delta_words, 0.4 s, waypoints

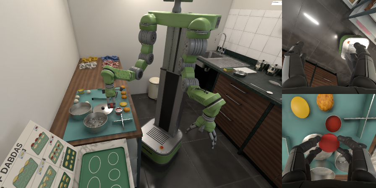R -199 612 802, -1 100 0, 24 0 -97, 42, tips 19 -28 147, 18 30 147, -18 30 147, -18 -29 147. L 361 625 526, 0 100 0, -74 0 68, 126, tips 18 74 147, 18 -74 147, -18 -74 147, -18 74 147. Base. Camera 708, 2 54 84, 100 -3 0

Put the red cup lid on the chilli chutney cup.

R right 12 up 1 near 7 cw 4 close 15t499511497i500481495m500481495r500516496 L right 0 tipaway 0 B500500500
